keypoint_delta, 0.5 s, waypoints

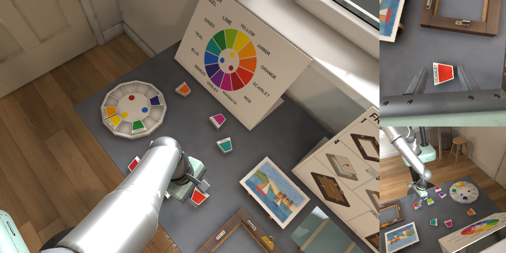R 53 724 111, 41 87 -28, -57 0 -82, 58. Camera 771, 3 91 42, 100 -3 0

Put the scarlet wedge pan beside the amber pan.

R501522501499501499499500499
